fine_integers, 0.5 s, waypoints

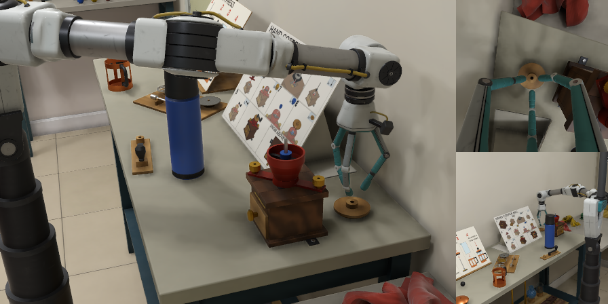R 653 -484 63, -1 0 -100, -91 42 0, 33, tips 0 -22 198, 20 11 198, -20 12 198. Base. Camera -64 -1376 733, 38 80 -46, 90 -44 -4
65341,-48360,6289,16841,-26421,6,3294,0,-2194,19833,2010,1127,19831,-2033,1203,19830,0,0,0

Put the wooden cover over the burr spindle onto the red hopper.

65392,-48353,5710,16841,-26451,30,4051,0,-2686,19936,2325,1315,19932,-2284,1370,19926,8,16,-2
